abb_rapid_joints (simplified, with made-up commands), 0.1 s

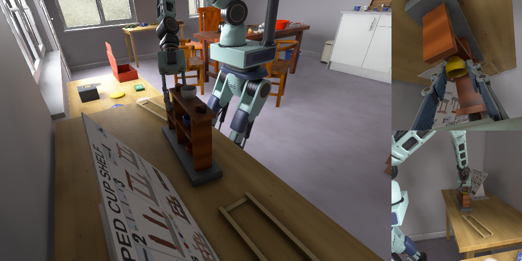R joints 23 49 50 115 1 3 -60, 527 295 149, 28 61 -74, -91 41 0, 41. Torso joints 381. Base. Camera 812 893 459, -43 -73 -54, -84 54 -5
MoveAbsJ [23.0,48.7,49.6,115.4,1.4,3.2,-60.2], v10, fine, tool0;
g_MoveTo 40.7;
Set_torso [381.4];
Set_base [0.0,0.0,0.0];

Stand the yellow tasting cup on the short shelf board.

MoveAbsJ [23.0,48.9,49.5,115.4,1.4,3.1,-60.2], v10, fine, tool0;
g_MoveTo 36.0;
Set_base [0.0,0.1,0.0];
